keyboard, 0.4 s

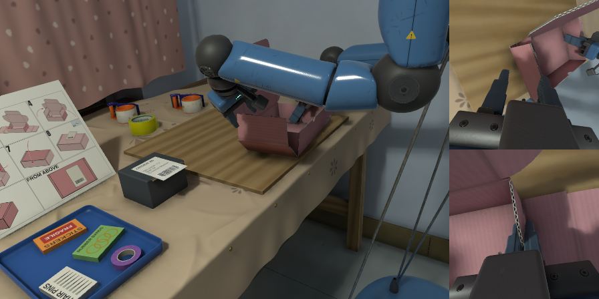R 188 400 1089, -46 84 28, 53 1 84, 7. L 13 272 806, 19 74 64, 81 -48 32, 46. Base. Camera 434, -4 41 91, 99 11 0

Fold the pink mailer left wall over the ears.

R> x7 L> d1 f50 w5 i1 q10 l18
